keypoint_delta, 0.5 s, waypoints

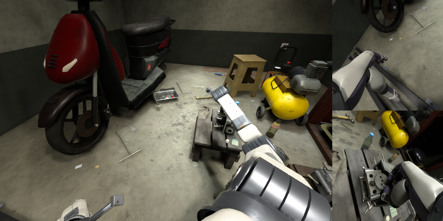R 372 536 688, 7 100 4, 87 -8 49, 6, tips 18 32 106, 18 62 108, 6 43 73, -10 41 66, -21 39 59. L -238 540 144, 0 100 0, 69 0 -72, 96, tips 15 12 123, 21 -106 124, 4 -106 125, -13 -107 122, -28 -104 102. Base. Camera 887, 0 59 81, 100 0 0

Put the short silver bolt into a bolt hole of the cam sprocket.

R500510500504500502496500498t500502500i500497499m500500499r500500498l500500499 L500500500 B500500500
